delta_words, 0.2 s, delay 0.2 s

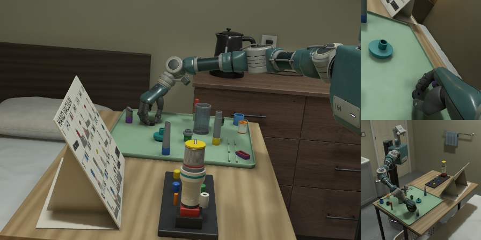R -67 594 1817, 0 100 1, -84 1 -55, 23, tips 15 27 125, 24 65 126, 6 66 125, -10 40 66, -22 39 59. Base. Camera 615, 2 31 95, 100 -7 0

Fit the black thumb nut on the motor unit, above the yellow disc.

R right 0 close 16t500506499i500494499m500497500r500500500l500500500
